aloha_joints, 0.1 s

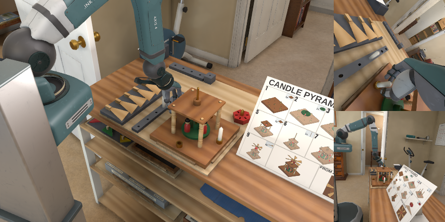R joints 27 54 121 -27 -21, 467 -203 90, -15 -17 -97, 98 -17 -13, 25, tips 15 27 124, 24 66 125, 7 67 125. Torso joints 810. Base. Camera -418 -545 843, 72 30 -63, 38 -92 -1
[0.467, 0.950, 2.107, -0.464, -0.372, 0.26, 0.015, 0.027, 0.124, 0.024, 0.066, 0.125, 0.007, 0.067, 0.125, 0.810, 0.000, 0.000, 0.000]

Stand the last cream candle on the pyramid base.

[0.466, 0.929, 2.119, -0.454, -0.372, 0.26, 0.015, 0.026, 0.124, 0.024, 0.066, 0.125, 0.006, 0.068, 0.125, 0.810, 0.000, 0.000, 0.000]
